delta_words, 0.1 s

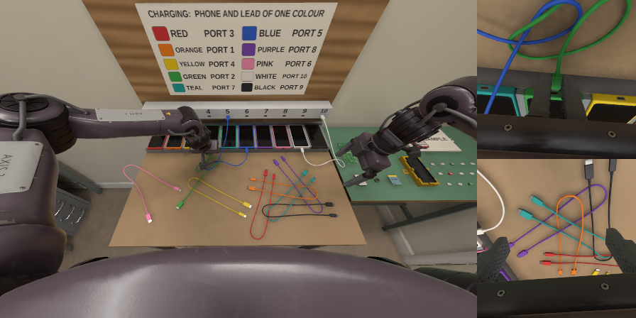R 357 462 283, -25 97 3, -12 0 -99, 110. L -138 588 445, 0 92 40, -100 0 -1, 11. Base. Head 0 55. Camera 639, 0 82 57, 100 0 0

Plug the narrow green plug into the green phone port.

R right 0 L left 1 down 1 away 6 tipaway 0 close 11 B500500500
